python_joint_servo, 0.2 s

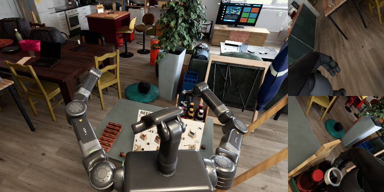R joints 79 41 -60 73 64 -73 15, 641 -274 223, 0 0 -100, 98 20 0, 35, tips 15 21 124, 24 71 125, 7 72 125, -10 42 56, -22 42 51. L joints 108 33 -102 44 64 -96 84, 630 448 304, 0 1 -100, -20 -98 -1, 37, tips 15 -21 125, 24 -73 125, 6 -72 125, -10 -40 66, -21 -39 59. Torso joints 315. Base. Camera -322 99 993, 81 -5 -59, -5 -100 1
right.servo_j([1.386, 0.709, -1.041, 1.267, 1.123, -1.266, 0.266])
right.gripper.move(0.035)
right.move_thumb(0.015, 0.021, 0.124)
right.move_index(0.024, 0.071, 0.125)
right.move_middle(0.007, 0.072, 0.125)
right.move_ring(-0.010, 0.042, 0.056)
right.move_little(-0.022, 0.042, 0.051)
left.servo_j([1.885, 0.568, -1.777, 0.762, 1.117, -1.672, 1.472])
left.gripper.move(0.037)
left.move_thumb(0.015, -0.021, 0.125)
left.move_index(0.024, -0.073, 0.125)
left.move_middle(0.006, -0.072, 0.125)
left.move_ring(-0.010, -0.040, 0.066)
left.move_little(-0.021, -0.039, 0.059)
torso.move(0.315)
base.move(0.000, 0.000, 0.000)

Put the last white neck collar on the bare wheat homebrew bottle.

right.servo_j([1.429, 0.577, -1.066, 1.070, 1.010, -1.245, 0.368])
right.gripper.move(0.020)
right.move_thumb(0.016, 0.034, 0.122)
right.move_index(0.023, 0.066, 0.124)
right.move_middle(0.007, 0.065, 0.123)
right.move_ring(-0.011, 0.043, 0.055)
right.move_little(-0.021, 0.041, 0.052)
left.servo_j([1.886, 0.570, -1.777, 0.766, 1.117, -1.673, 1.473])
left.gripper.move(0.038)
left.move_middle(0.006, -0.073, 0.125)
left.move_ring(-0.010, -0.040, 0.065)
left.move_little(-0.021, -0.039, 0.058)
